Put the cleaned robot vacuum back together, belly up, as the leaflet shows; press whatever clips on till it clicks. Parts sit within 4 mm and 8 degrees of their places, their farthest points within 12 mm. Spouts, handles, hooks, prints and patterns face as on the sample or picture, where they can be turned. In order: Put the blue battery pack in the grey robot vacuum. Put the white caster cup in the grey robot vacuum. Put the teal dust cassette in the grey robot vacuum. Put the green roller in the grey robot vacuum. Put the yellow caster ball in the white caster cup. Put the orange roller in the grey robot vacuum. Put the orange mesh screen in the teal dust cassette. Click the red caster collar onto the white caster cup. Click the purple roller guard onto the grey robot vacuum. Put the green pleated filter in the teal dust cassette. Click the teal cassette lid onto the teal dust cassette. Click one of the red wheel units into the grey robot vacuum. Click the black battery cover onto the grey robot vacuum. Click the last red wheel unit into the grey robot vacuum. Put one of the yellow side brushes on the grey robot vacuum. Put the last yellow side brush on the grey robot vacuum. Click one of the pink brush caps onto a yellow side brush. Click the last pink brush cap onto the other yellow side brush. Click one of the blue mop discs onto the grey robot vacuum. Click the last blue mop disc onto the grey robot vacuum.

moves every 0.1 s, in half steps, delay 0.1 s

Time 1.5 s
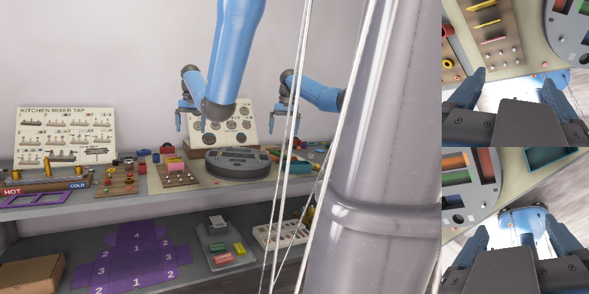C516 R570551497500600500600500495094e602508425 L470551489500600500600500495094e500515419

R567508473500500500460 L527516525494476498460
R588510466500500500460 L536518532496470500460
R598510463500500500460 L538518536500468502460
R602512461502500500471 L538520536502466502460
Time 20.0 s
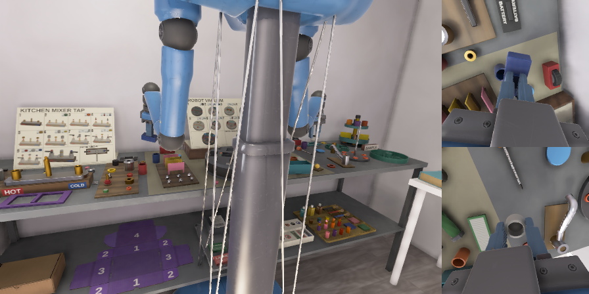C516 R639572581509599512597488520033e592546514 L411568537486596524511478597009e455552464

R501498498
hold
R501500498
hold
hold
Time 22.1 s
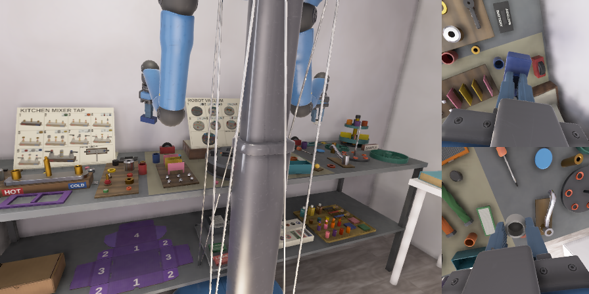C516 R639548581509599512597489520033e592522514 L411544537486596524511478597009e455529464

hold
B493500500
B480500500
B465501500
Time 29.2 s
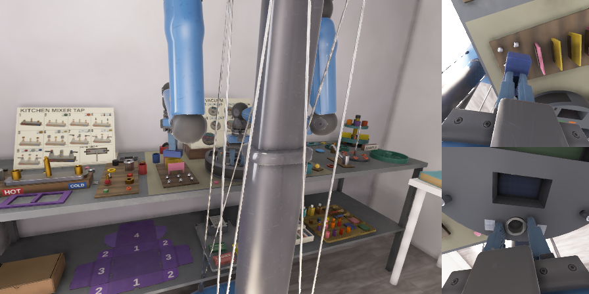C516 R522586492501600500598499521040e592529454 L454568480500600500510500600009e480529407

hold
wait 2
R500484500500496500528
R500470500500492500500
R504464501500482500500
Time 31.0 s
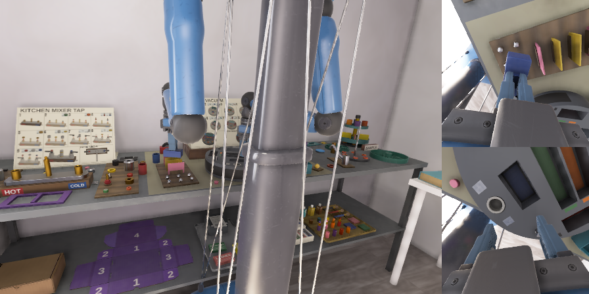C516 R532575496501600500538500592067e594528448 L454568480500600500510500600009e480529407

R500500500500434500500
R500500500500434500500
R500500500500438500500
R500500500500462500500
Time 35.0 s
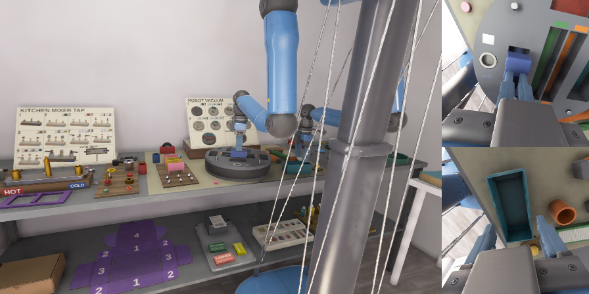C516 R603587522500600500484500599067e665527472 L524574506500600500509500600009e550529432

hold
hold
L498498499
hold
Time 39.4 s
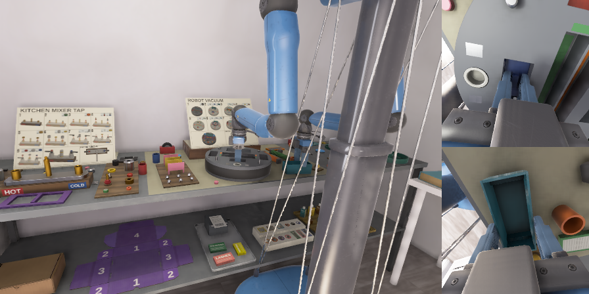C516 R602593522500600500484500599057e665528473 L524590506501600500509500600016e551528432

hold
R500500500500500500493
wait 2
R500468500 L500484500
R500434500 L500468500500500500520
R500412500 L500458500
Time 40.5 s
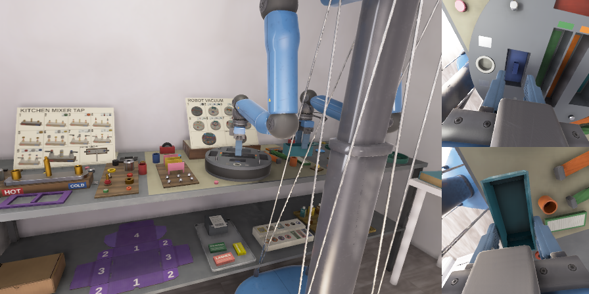C516 R599567525498600502486498599057e660529476 L524576506500600500509500600036e551529432

R431480569504508506500
R427494576503508503500 L500500500
R427498576502508501500
R428500572500508500500
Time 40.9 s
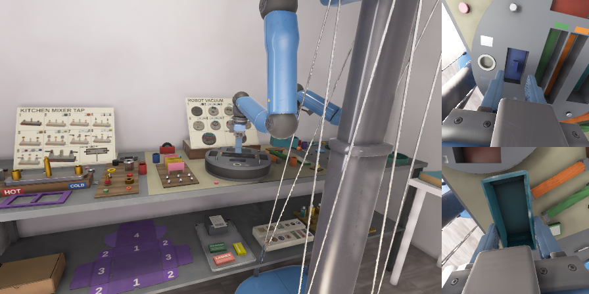C516 R585565539496600504492496600057e648531486 L524576506500600500509500600036e551529432

R428498572498508499500
R426498567497508497500
R422498560496508494500
R411498541497506497500
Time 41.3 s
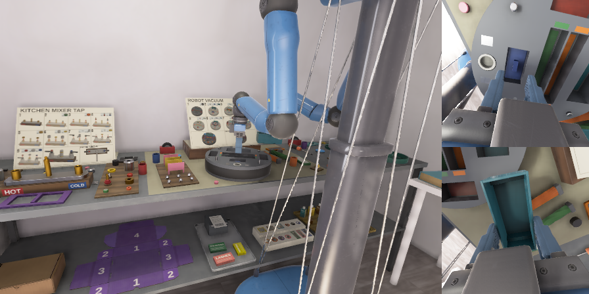C516 R569565554498600501498499600057e630529501 L524576506500600500509500600036e551529432

R405498518498506499500
R401498491500508500500
R402498470500508500500
R407500457500508500500
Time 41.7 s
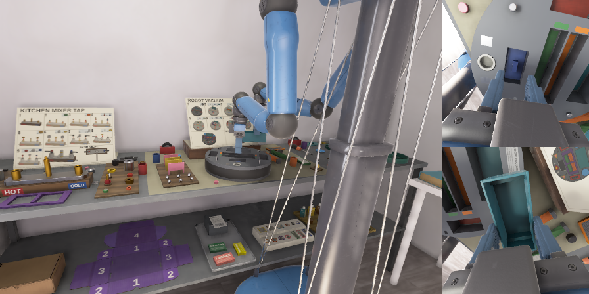C516 R545565556501600500504500600057e610521512 L524576506500600500509500600036e551529432

R414506455499508502500
R440524466499506502500
R466538482499504502500
R487528493
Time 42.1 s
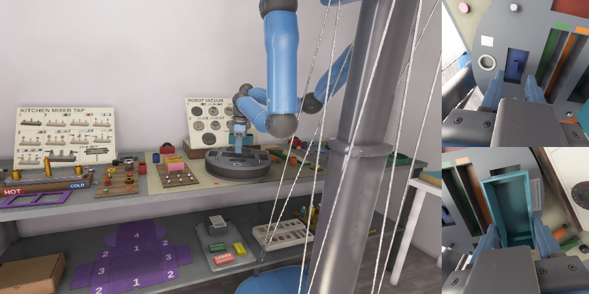C516 R532568549501600500509500600057e602517512 L523576506500600500509500600036e551529432

R497508497
hold
hold
hold
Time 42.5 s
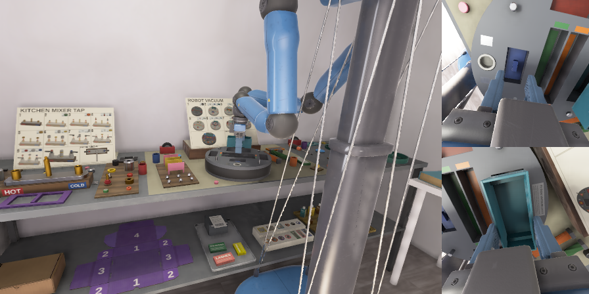C516 R531571548500600500509500600057e602517511 L524576506500600500509500600036e551529432

hold
hold
R500500500
hold
hold
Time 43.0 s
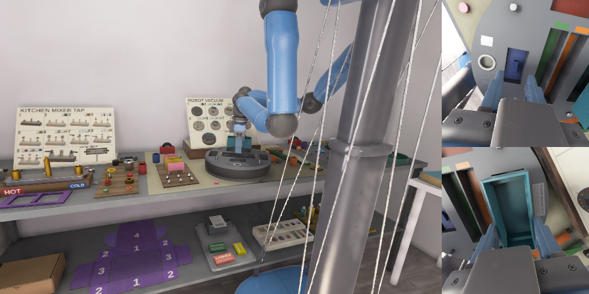C516 R531571548500600500509500600057e602517511 L524576506500600500509500600036e551529432

R501514498502500501500
R501528498
R501536498
R500534500
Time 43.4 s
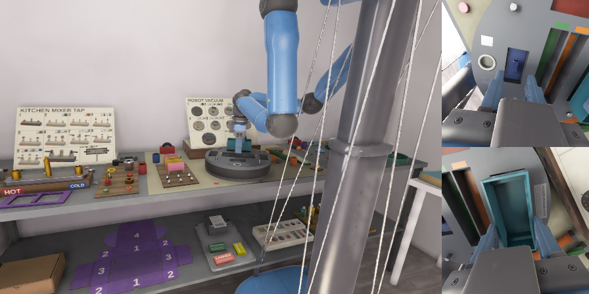C516 R531576548500600500509500600057e602517511 L524576506500600500509500600036e551529432

R500534500
R500534500
R500532500
R500528500
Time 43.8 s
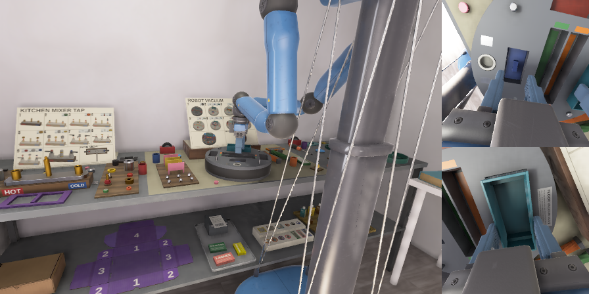C516 R531583548500600500509500600057e602517511 L524576506500600500509500600036e551529432

R500516500
hold
hold
R500500500500500500510
R500500500500500500507
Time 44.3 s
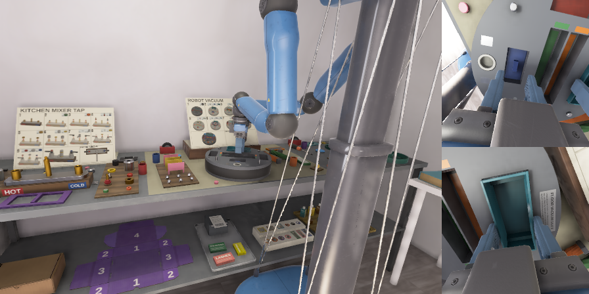C516 R531586548500600500509500600057e601517511 L524576506500600500509500600036e551529432

hold
hold
hold
hold
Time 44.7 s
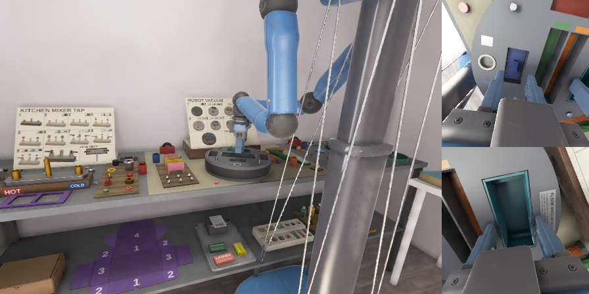C516 R531586548500600500509500600064e601517511 L524576506500600500509500600036e551529432

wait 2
R506468500500500500469
R518438502
R551444511
R584468519
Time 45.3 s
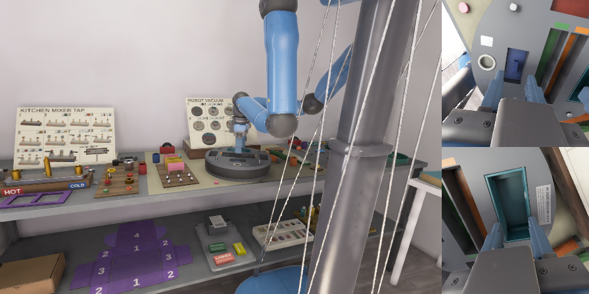C516 R532579548499600500509500600035e603518510 L523576506500600500509500600036e551529432

R602486523
R607496521
R611500511
R610500500 L502500505500502500500
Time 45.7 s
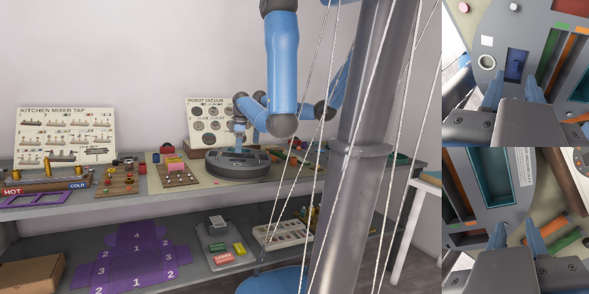C516 R553575553499600500509500600033e618525507 L524576506500600500509500600036e551529432

R608500489 L519498530500510500500
R605500477 L539498558500518500500
R604502471 L551498579500526500500
R602502468 L556500589500528500500
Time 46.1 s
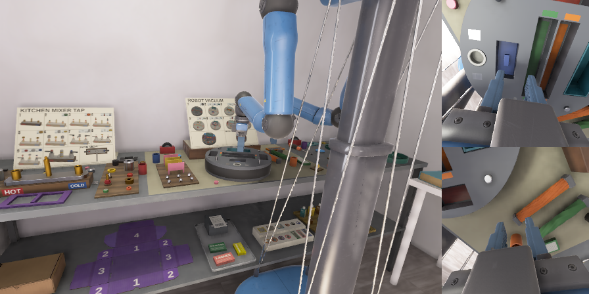C516 R576575550499600500509500600033e635530497 L528575513500600500516500599036e547530437

R603502466 L559500593500528500500
R604502464 L562498589500528500500
R602500464 L565498586503530499500
R602500464 L569498581503530499500
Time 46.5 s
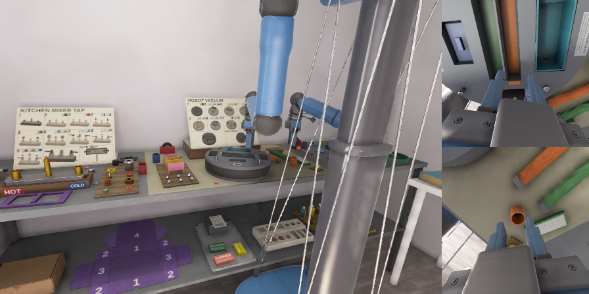C516 R599575543499600500509500600033e650531482 L541576533500600499537501593036e543531454

R602500464 L575498577501528498500
R599500465 L579498572500528500500
R585500470 L584498568500530500500
R565502478 L588498563501530498500
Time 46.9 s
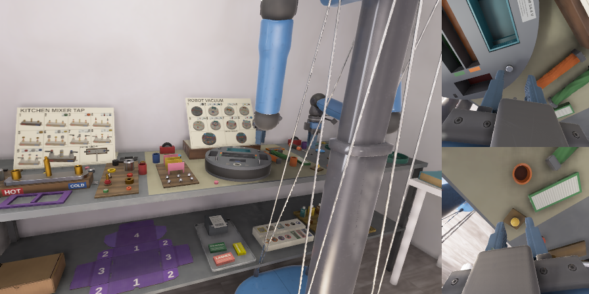C516 R623575534499600500509500600033e657526460 L559575551499600499559501581036e547528476

R536502489 L590498557501528498500
L594500552503528499500
R500500500501500498500 L595502550503528499500
L591508549500528500500
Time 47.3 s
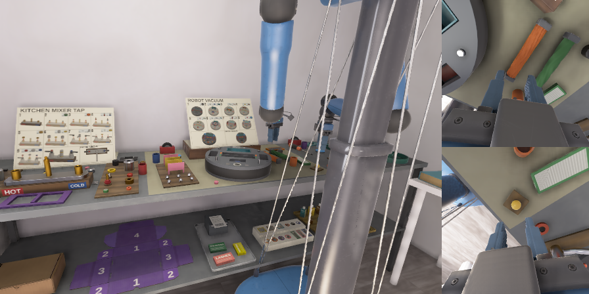C516 R630575532499600500509500600033e656525456 L580575564500600500575500566036e556522490

L575536541500528500500
L555566530501526498500
L528574516501516498500
L507564505
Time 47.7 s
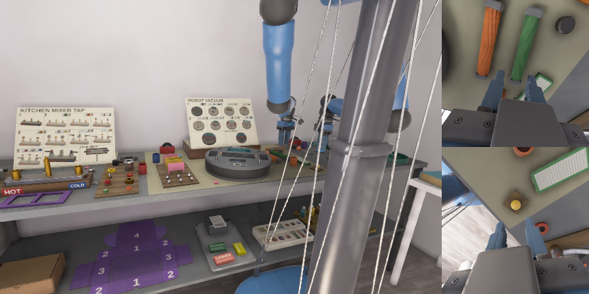C516 R630575532500600501509499600033e656525456 L594583571499600499586501551036e563517499

L496538499
L496514499
hold
hold
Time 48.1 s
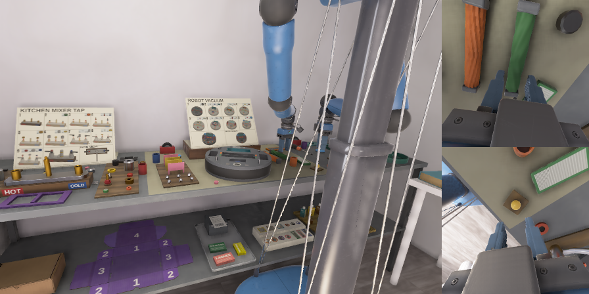C516 R630575532500600501509499600033e656525456 L595592572500600500587500549036e564515501

hold
hold
L500512500
L500524500500498500500
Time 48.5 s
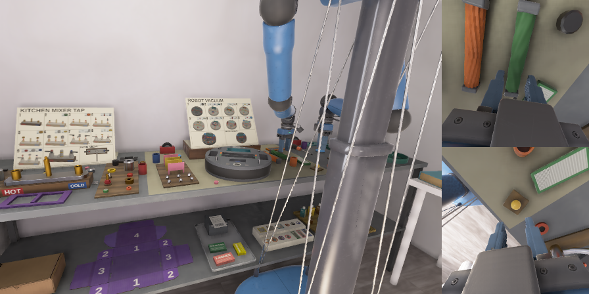C516 R630575532500600501509499600033e656525456 L595592572500600500587500549036e564515501

L500528500
L500524500
L500524500
L500522500
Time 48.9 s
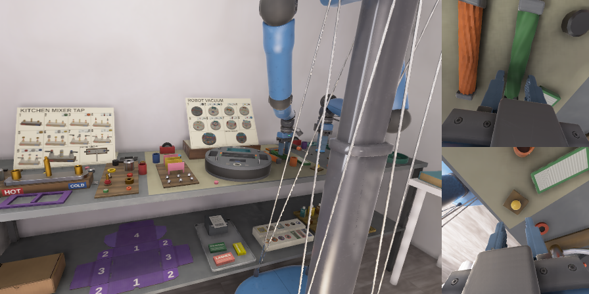C516 R630575532500600501509499600033e656525456 L595598572500600500587500550036e565513503

L500512500
hold
hold
L498500499500500500478
hold
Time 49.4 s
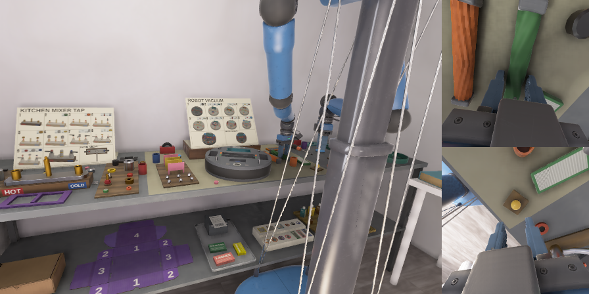C516 R630575532500600501509499600033e656525456 L595601572500600500587500550036e565512504

hold
hold
hold
hold
L502466501
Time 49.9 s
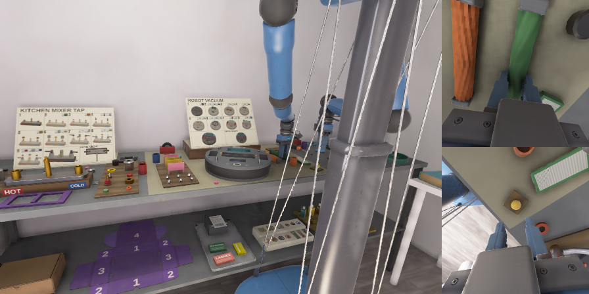C516 R630575532500600501509499600033e656525456 L595601572500600500587500550025e565512504

L500430500
L499404497500498500500
L493396495500494500500
L470406488500484500500
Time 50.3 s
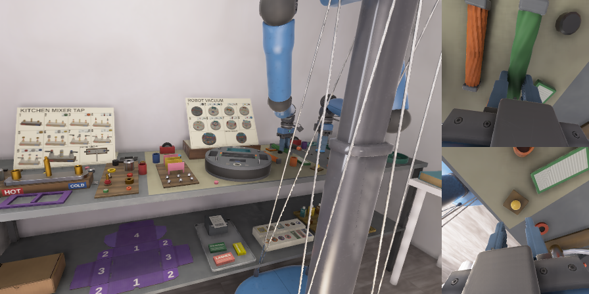C516 R630575532500600501509499600033e656525456 L595588572500600500586500550025e563516500

L443428476500474500500
L418460467498468499500
L402484459497466501500
L397498456499468502500
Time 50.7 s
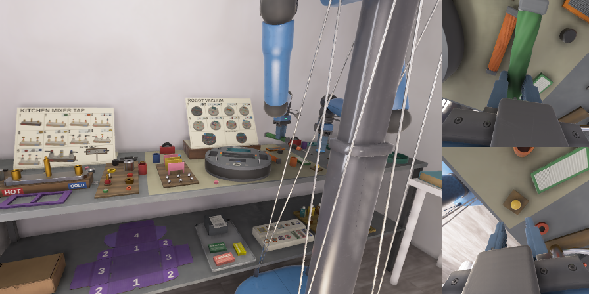C516 R630575532500600501509499600033e656525456 L584572567501600501576499564025e557521492

L399502450500468500500
L403500443500466500500
L408500436499466502500
L417500429499468502500
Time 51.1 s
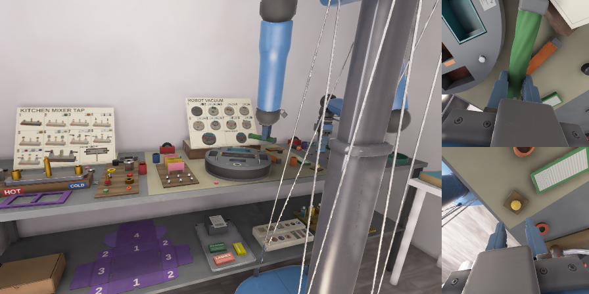C516 R630575532500600501509499600033e656525457 L562572557501600501558499581025e548527479

L423502422499468502500
L430502416499468502500
L434500411498468499500
L437500408500468500500
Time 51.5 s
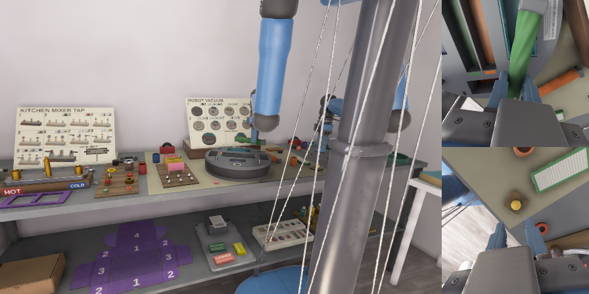C516 R630575532500600501509499600033e656525456 L543572537500600501534499594025e543531457

L441506414499468502500
L459526437499472502500
L475540462499478502500
L489530483
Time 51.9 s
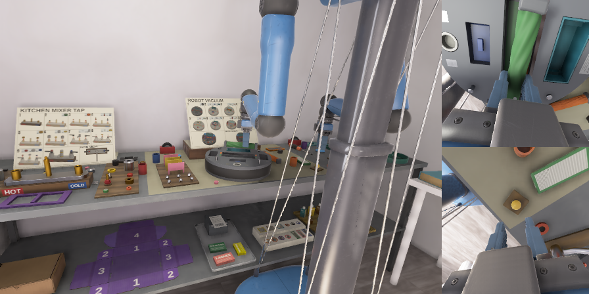C516 R630575532500600501509499600033e656525456 L533575522500600501514499599025e544531444

L497512497
L499502502500500500500
hold
L500500500
